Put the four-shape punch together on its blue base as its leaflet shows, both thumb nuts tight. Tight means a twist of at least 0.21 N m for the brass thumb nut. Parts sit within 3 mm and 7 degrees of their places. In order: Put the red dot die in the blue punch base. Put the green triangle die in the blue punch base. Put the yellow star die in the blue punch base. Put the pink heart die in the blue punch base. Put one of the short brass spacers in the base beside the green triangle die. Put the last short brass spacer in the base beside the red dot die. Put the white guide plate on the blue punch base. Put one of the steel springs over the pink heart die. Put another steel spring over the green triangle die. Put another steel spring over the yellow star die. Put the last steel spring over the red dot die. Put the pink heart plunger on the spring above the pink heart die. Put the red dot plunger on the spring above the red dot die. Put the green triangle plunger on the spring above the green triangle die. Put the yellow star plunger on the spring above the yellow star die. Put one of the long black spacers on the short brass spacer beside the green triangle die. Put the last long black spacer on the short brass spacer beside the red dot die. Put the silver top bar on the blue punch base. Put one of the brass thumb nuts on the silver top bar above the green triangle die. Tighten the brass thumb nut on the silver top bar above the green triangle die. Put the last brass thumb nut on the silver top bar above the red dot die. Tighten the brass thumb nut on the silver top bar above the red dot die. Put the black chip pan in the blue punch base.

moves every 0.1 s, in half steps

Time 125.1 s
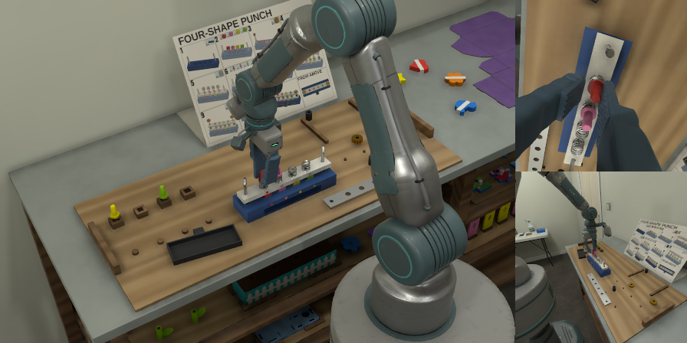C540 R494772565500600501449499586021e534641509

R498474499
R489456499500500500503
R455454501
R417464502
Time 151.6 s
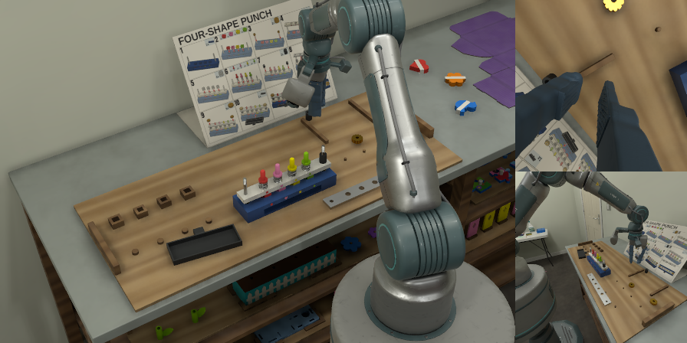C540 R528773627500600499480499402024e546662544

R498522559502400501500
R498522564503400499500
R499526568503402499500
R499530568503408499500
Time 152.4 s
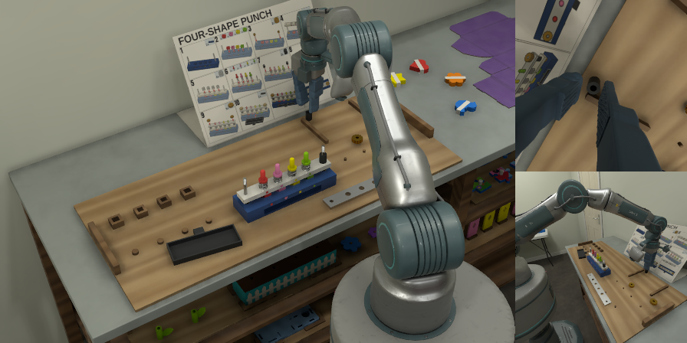C540 R528784648500600499572500431024e545686560

R501498498
hold
R499502497
R500518496
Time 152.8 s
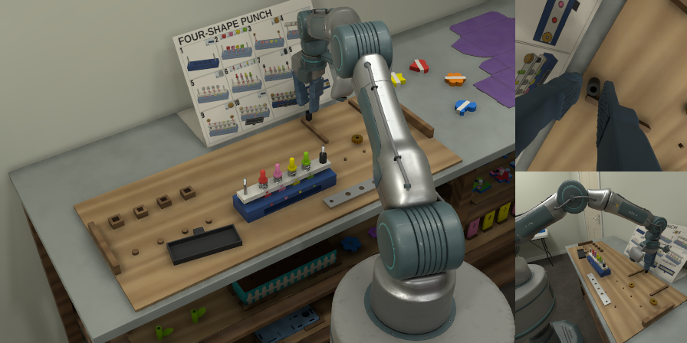C540 R528785648500600500572500430024e545686560

R501536494
R500536496
R499524497501500498476
R499510497
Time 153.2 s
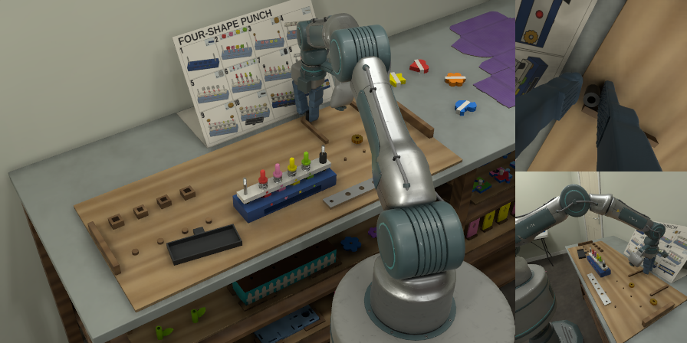C540 R528792647501600500572499430023e545689561

hold
hold
hold
R501492498
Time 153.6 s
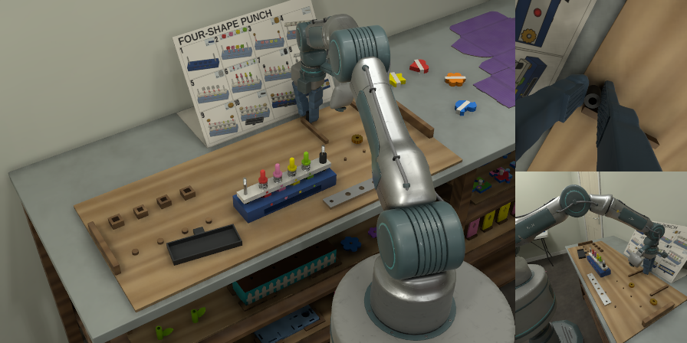C540 R528792647501600500572499430017e545690562

R500486496
R494466484
R485450466500502500500
R468444432500504500500
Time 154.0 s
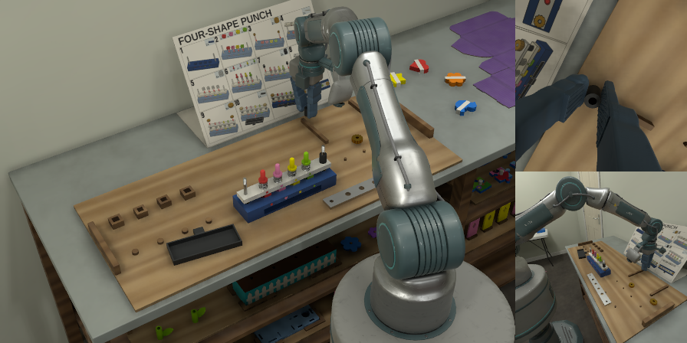C540 R526785643501600500571500429017e544684559

R454450396500508500500
R446456377498508499500
R445458374496510498500
R445462374496510500500
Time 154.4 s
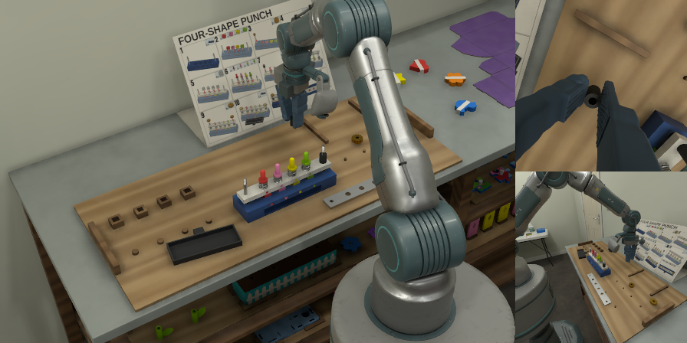C540 R516778622501600501567500426017e540664544

R443462373497512501500
R443462373496512500500
R443462373496512498500
R443464373496512498500
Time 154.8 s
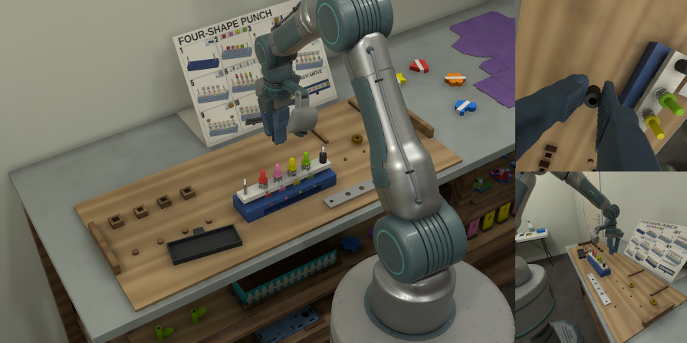C540 R504770596501600500560499420017e536650526

R441462372496512500500
R441462372496510500500
R444464376497510501500
R449470385497508501500
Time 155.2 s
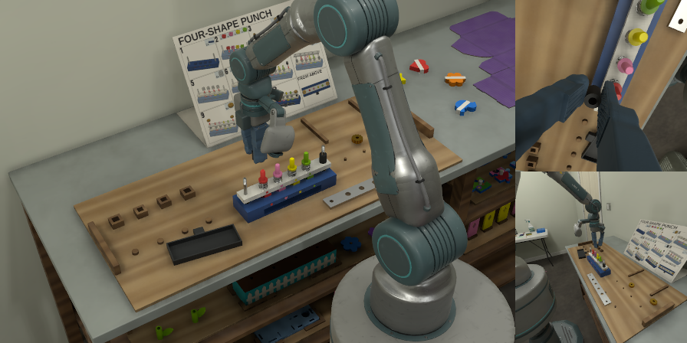C540 R491762567502600499553498415017e535641509

R456480402497506501500
R470502437
R484518468
R494518490
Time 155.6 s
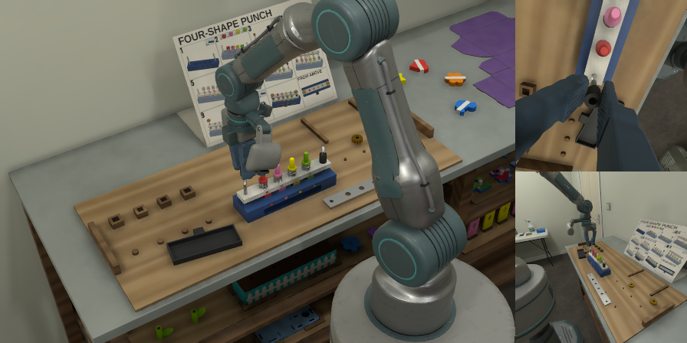C540 R486764555502600498551497414017e534638502

hold
hold
hold
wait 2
R503498499
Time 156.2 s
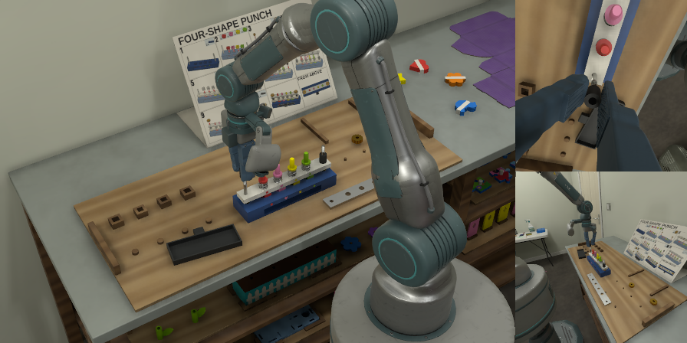C540 R486764555502600498551497414017e533639503

hold
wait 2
R502502501
R504506502
R504508502
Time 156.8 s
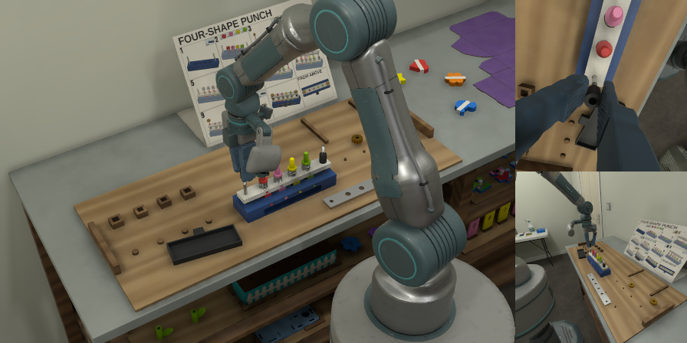C540 R486765556502600498551497414017e533639503

R503506499
R503506499
R501504498
R501502498
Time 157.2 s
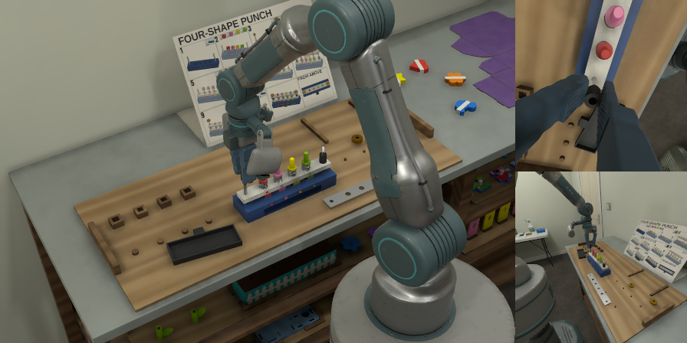C540 R486767556502600498551497414017e532639504

hold
hold
hold
R503508499500502500500
R503520499
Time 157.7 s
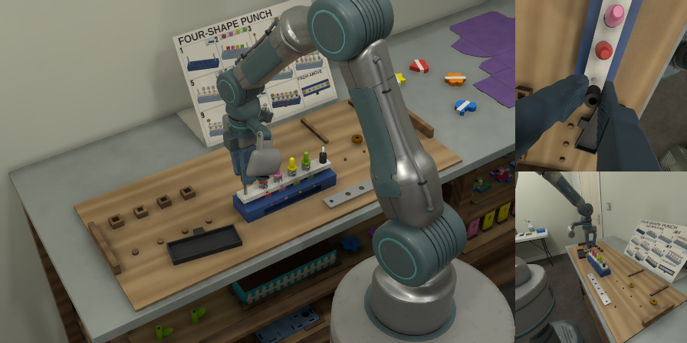C540 R486768556502600498551497414017e532640504

R503534499
R501538498
R501534498
R501524498
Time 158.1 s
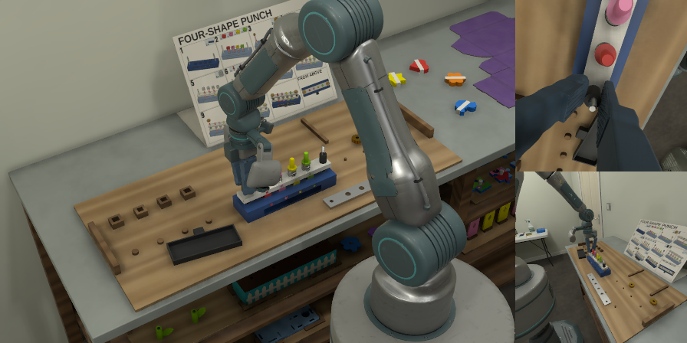C540 R486776556502600498551497414017e529642508

R502514496
R504508497500500500510
R503502499500500500509
hold
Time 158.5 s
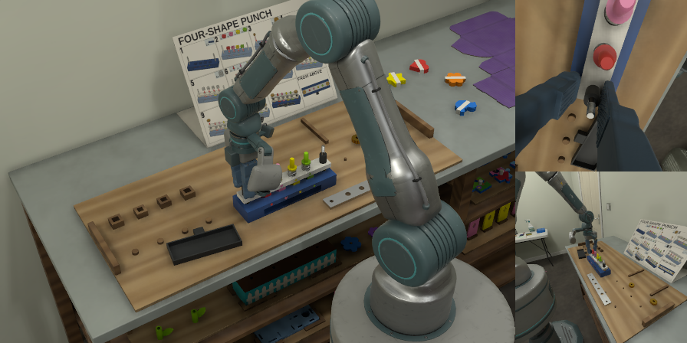C540 R486778556502600498551497414027e528643509

hold
R501498498
R502496496
R502492496
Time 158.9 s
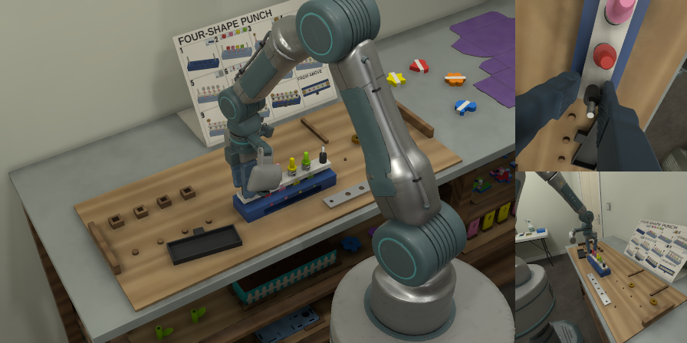C540 R486778556502600497551497414026e528643509

R502470496
R507446499
R529422505
R558418512498500499517
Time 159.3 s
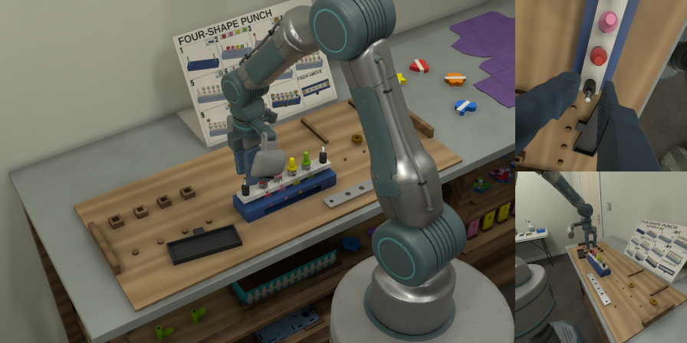C540 R488768556502600498550497414026e533639504

R593446520496500498500
R620482526497500496500
R633502528495500496500
R636506527495500496500
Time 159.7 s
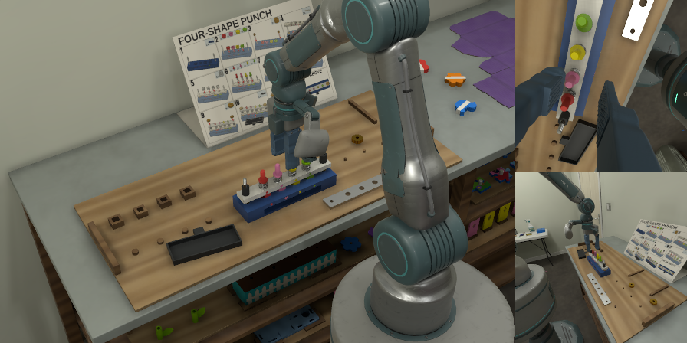C540 R514762561503600494551494414043e545635501

R636508527495500496500
R635508529496500494500
R636508527496500494500
R634512526496500494500
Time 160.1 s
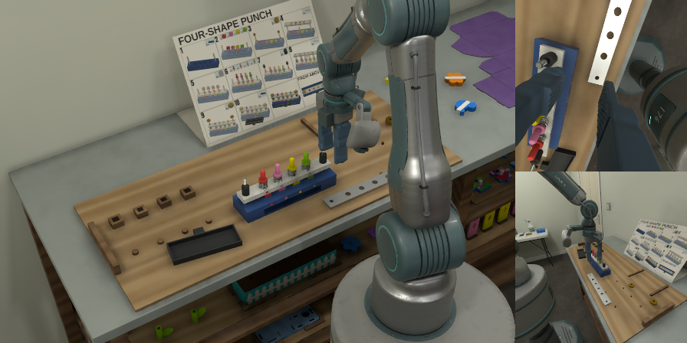C540 R538763566504600492550491414043e554635504

R624532524496500494500
R603558520
R565584513498500495500
R529598505
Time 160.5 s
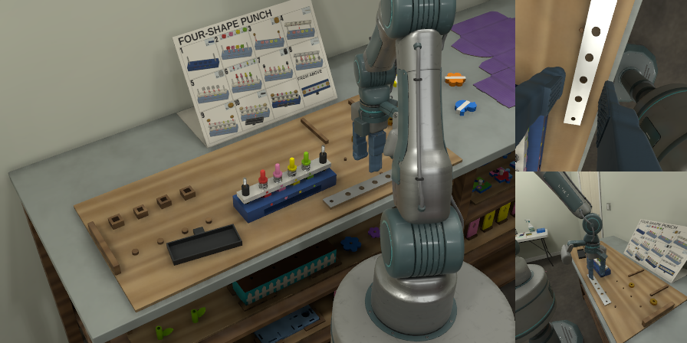C540 R560777571506599488550487414043e560639515

R507586499
R502560496501498498500
R500530496
hold
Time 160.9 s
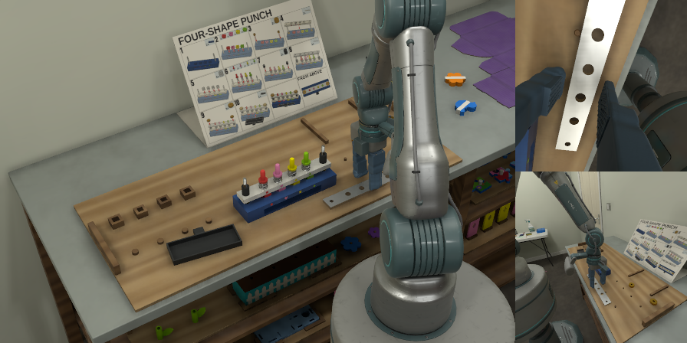C540 R560788571507599488551486415043e559645526

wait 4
R499498497
hold
hold
R499510497500502500500
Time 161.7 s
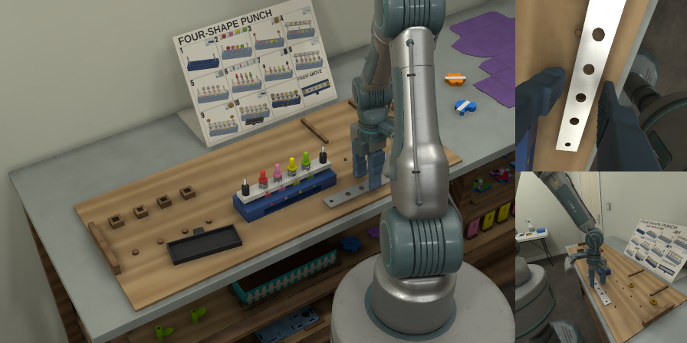C540 R560788571507599489550487415043e559645526

R499522497
R498524499500502500500
R500514500500500500460
R499504497500500500460
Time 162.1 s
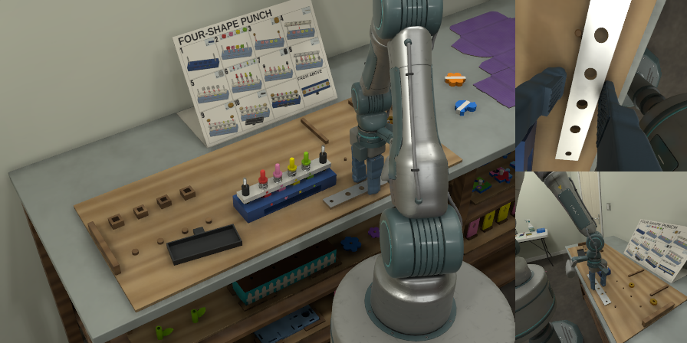C540 R560792571506599489550487414042e559647529

R499504497500500500460
R501504498498500499464
R501502498
R501498498
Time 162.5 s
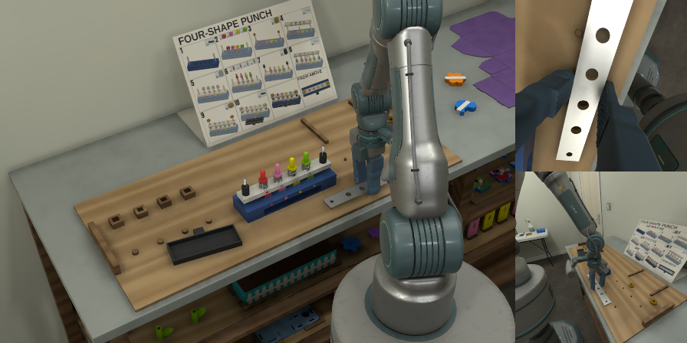C540 R560792571507599488550487414033e559648529

R501490498
R502468496
R499442497
R498410495
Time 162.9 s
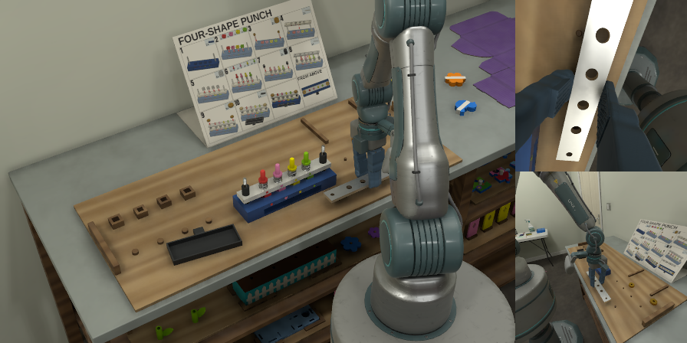C540 R560787571507599488550486414033e559645525

R491390496
R463394489
R426416483500500500500
R394448476
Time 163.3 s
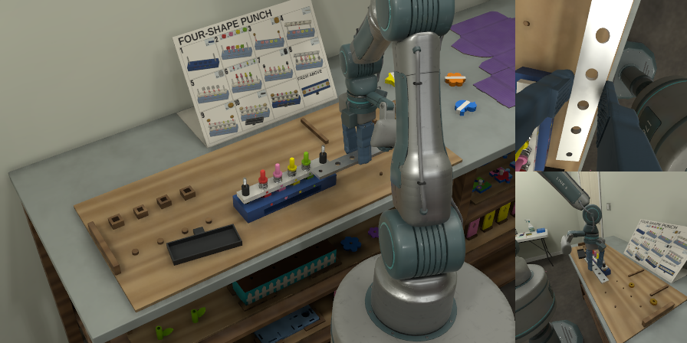C540 R550765569507599489550486414033e557637510

R380472472502500501500
R375486469
R377488470500498504500
R389490472
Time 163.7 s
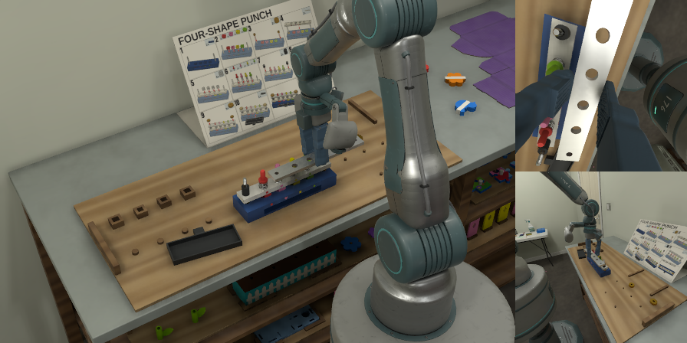C540 R527763564508599490550487414033e549636505

R409494477
R437504483
R465512490
R485512495
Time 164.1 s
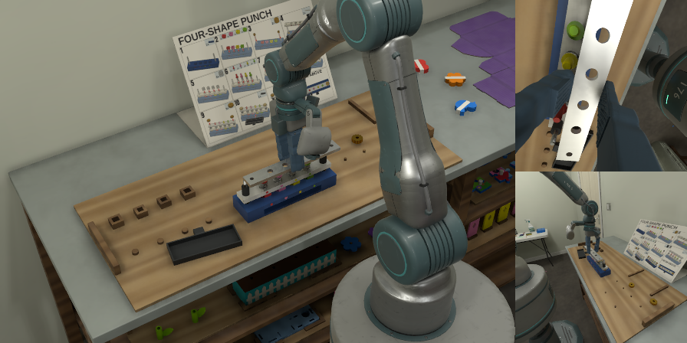C540 R513764561507599489550487415033e543637506

hold
hold
hold
R493498510502500501500
R484498524504500502500
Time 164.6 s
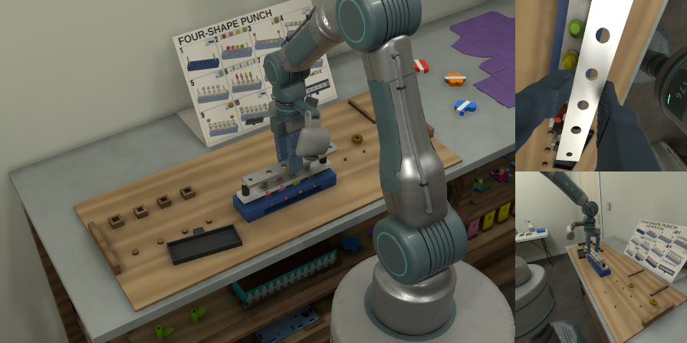C540 R512764562506599490551488415033e543637506

R481500526
R485504522504500502500
R492504512
R497504501
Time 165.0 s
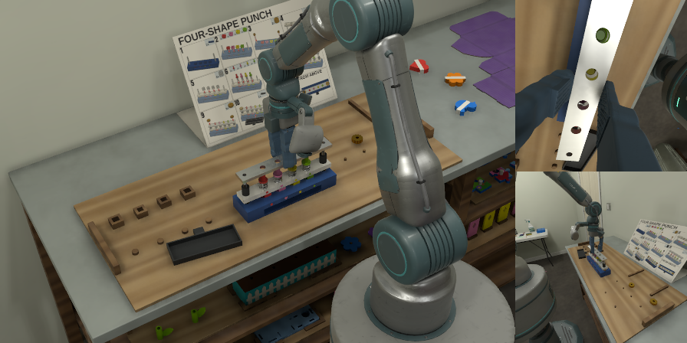C540 R509766567506599491551490414033e541639510

R501504498
R501506498
R504504500
R506502501
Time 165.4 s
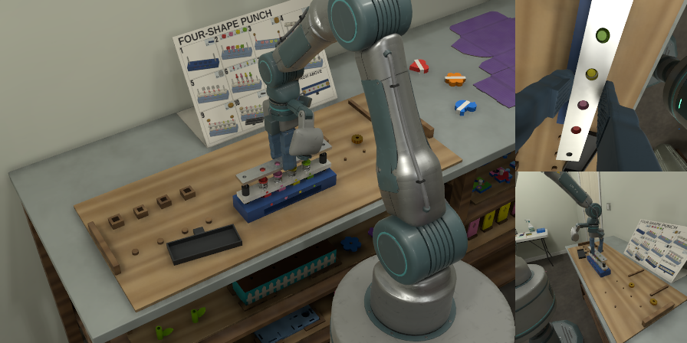C540 R509767567505599491551490414033e540640511

R504500500
hold
hold
hold
R504502500
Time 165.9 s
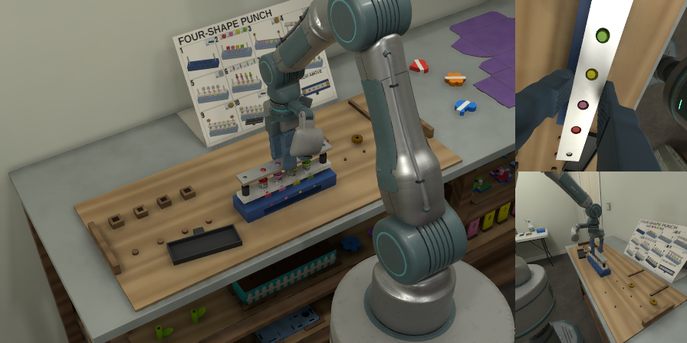C540 R509768567505600492551490414033e540640511

R504508500
R505512498
R505512498
R502508496
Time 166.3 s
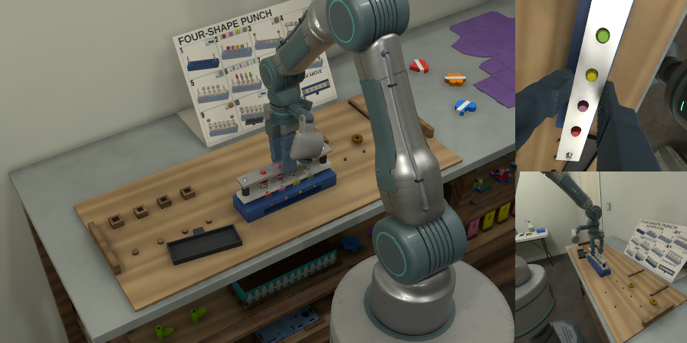C540 R509770567505600492551490414033e540640512

R500504496
R496502494
R495502493
hold
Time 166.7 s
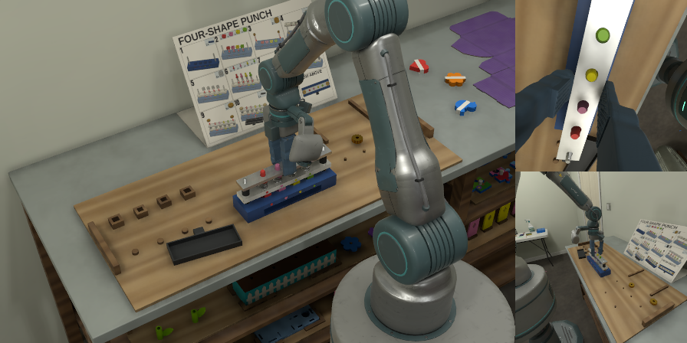C540 R509771567506600492551490414033e539641512

R498500495
R500502496
R502504496
R501502498
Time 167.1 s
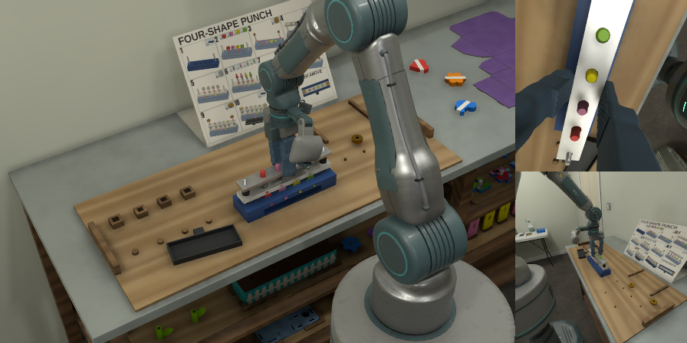C540 R509772567505600492551490414033e539641513

R501500498
hold
hold
R501498498501500498510
R501498498501500498509
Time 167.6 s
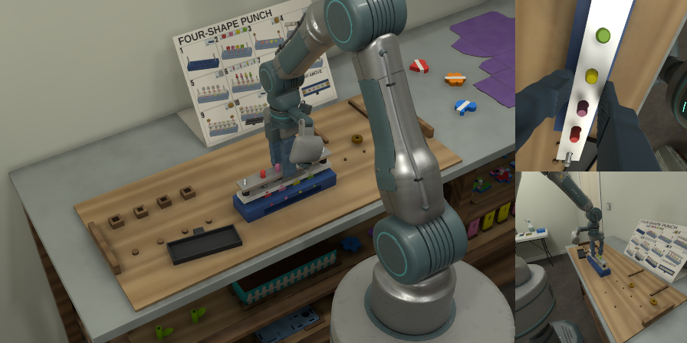C540 R509772567505599491551490414033e539641513

hold
hold
hold
hold
R502496496
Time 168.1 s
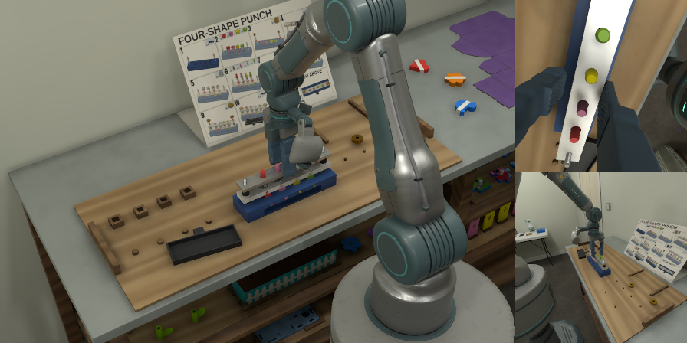C540 R509772567506599491551490414042e539641513

R502494496
R502482496
R502460496
R517444515500502500500
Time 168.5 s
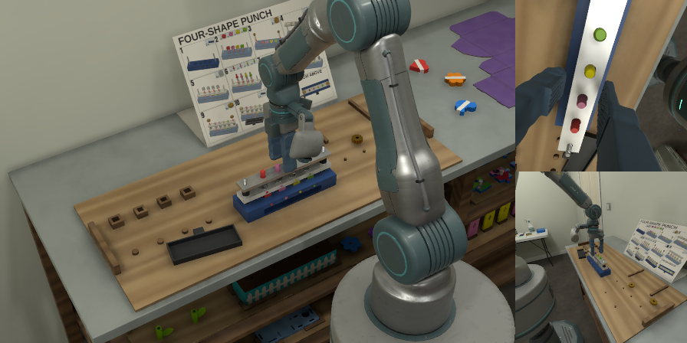C540 R510767567506599492551490414042e540640511

R544440543502504501500
R568458570502508501500
R584488589504512502500
R591510597504514502500
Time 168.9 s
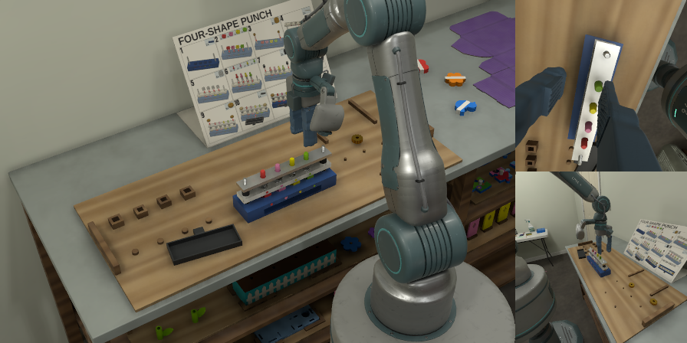C540 R524761582504600493545492411042e546639513

R595518598505514503500
R594516596508514502500
R594516596508516502500
R591522597506516501500
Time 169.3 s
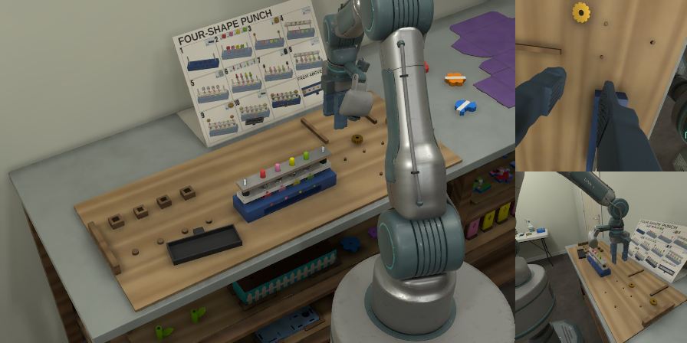C540 R541764600501600496536496407042e554645526

R589532593506514501500
R571554574507512499500
R543582545507510499500
R517590519
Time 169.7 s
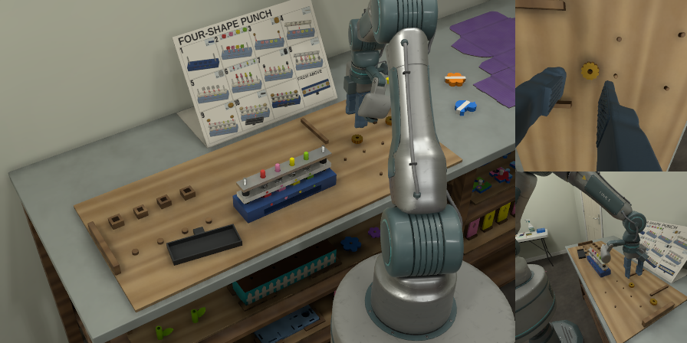C540 R556778616500600499527499404042e560655539

R505574504503502499500
R501544498
R499518497
hold
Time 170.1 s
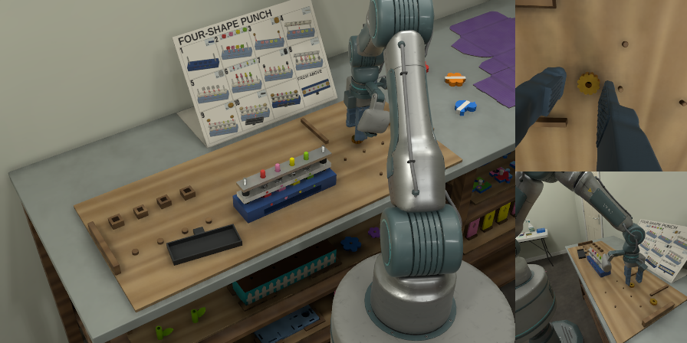C540 R557786617500600499527499404042e560660544

R499498497
hold
R501506498502488501500
R505522498502466501500
R505530498500462500500
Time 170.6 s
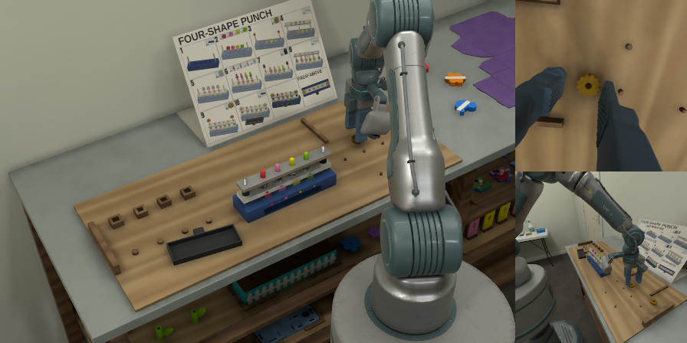C540 R557788617500600500533500406042e560661545

R502526501500478500500
R499514502501494498460
R498504499501500498460
R499498497500500500460
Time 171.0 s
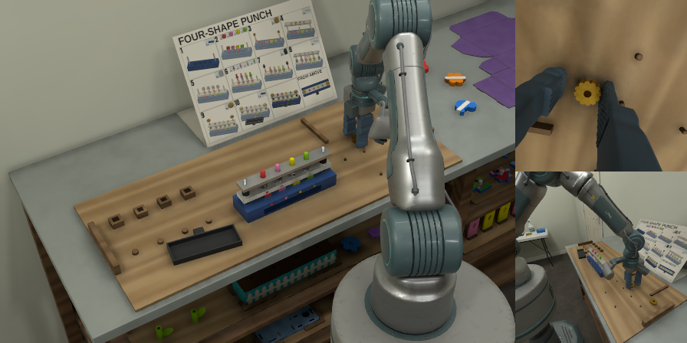C540 R557793617500600500546500411036e560664547

R500498496500500500464
hold
hold
R499496497
R499492497
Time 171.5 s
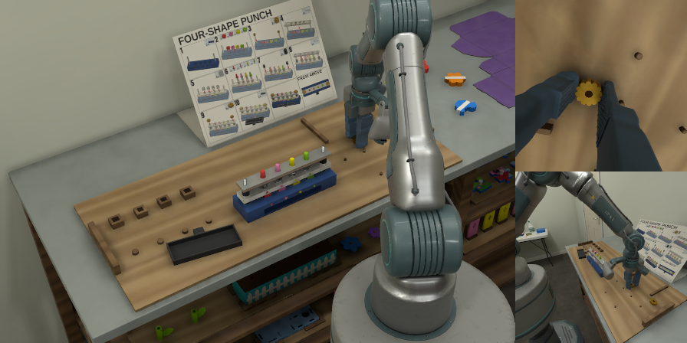C540 R557793617500600500546500411028e560664547

R500478496
R497458492
R486438478502488501500
R468428451500470500500
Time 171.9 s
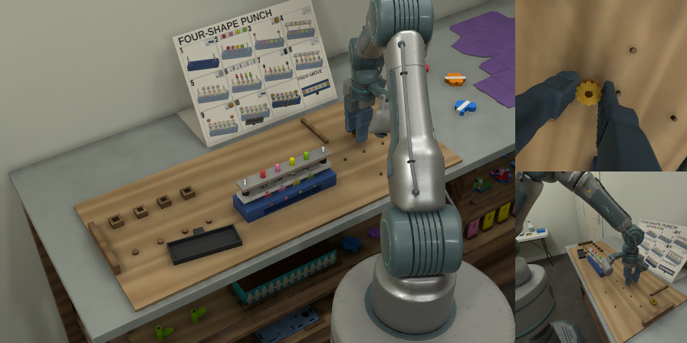C540 R556786616500600500549500413028e559659543

R452424428498452499500
R443430415498438499500
R440434412498432499500
R440438412498430499500
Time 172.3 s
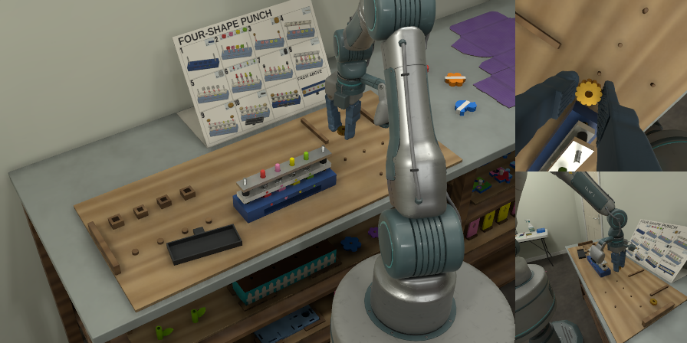C540 R547773602501600501576500435028e555646526

R444444418497438501500
R449456425497452501500
R463476443497468501500
R478502467498482499500
